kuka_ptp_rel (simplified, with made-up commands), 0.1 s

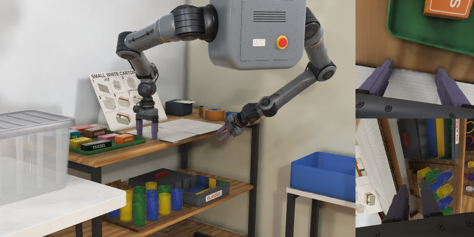R joints 40 50 -95 98 15 -29 -27, 505 -170 -2, 72 32 -62, -55 -29 -79, 24. L joints 75 21 -106 63 -64 -3 68, 556 183 19, 0 0 -100, 91 42 0, 80. Torso joints 560. Base. Camera -1670 1111 551, 88 -43 -19, -43 -90 1

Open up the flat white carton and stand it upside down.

L: GRIP(80.0)
